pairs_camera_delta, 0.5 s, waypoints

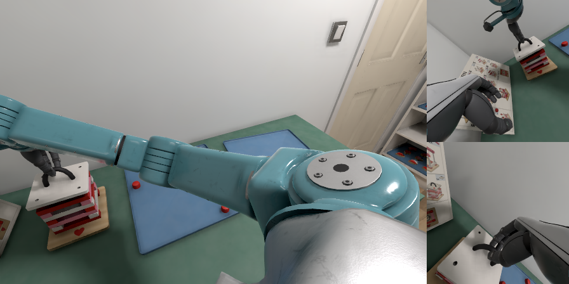R -411 66 523, 0 80 60, -44 -54 71, 8, tips 16 34 125, 24 56 126, 6 57 126. L -385 228 254, 0 80 60, 77 39 -51, 50, tips 15 -14 124, 21 -79 125, 4 -79 125. Base. Head -59 37. Camera 560, 0 -80 -60

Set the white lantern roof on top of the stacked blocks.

R: position x=+0 y=+5 z=+4 grip=-8 thumb thumb_x=+1 thumb_y=+8 thumb_z=-2 index index_x=-1 index_y=-5 index_z=-1 middle middle_x=+1 middle_y=-4 middle_z=-2 | L: position x=+0 y=+0 z=+0 grip=-1 thumb thumb_x=+0 thumb_y=+0 thumb_z=+0 index index_x=+0 index_y=+0 index_z=+0 middle middle_x=+0 middle_y=+0 middle_z=+0 | base forward=+0 left=+0 turn_left=+0.0 | head pan=+0.2 tilt=+0.0
